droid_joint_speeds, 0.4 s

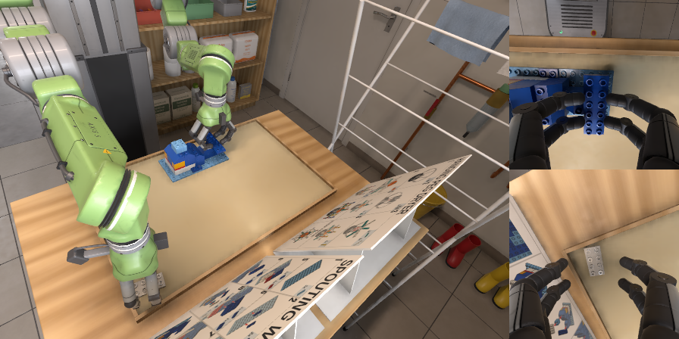R joints -1 42 40 9 144 111 -15, 672 -186 905, 0 0 -100, -94 33 0, 75, tips 19 -46 147, 18 46 147, -18 46 146, -18 -46 147. L joints -10 -46 86 70 125 141 46, 392 141 894, 0 0 -100, -1 100 0, 26, tips 18 22 129, 18 -20 129, -18 -20 129, -18 22 130. Torso joints 715. Base. Camera 921 -207 1448, -48 51 -71, 61 78 15

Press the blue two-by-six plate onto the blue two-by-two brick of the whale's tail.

[0.00, 0.00, 0.00, 0.00, 0.00, 0.00, 0.00, 0.40, 0.000, 0.000, 0.000, 0.000, 0.000, 0.000, 0.000, 0.000, 0.000, 0.000, 0.000, 0.000, 0.00, -0.01, 0.02, 0.00, -0.02, 0.02, -0.01, 0.92, 0.000, 0.000, 0.000, 0.000, 0.000, 0.000, 0.000, 0.000, 0.000, 0.000, 0.000, 0.000, 0.000, 0.000, 0.000, 0.000]
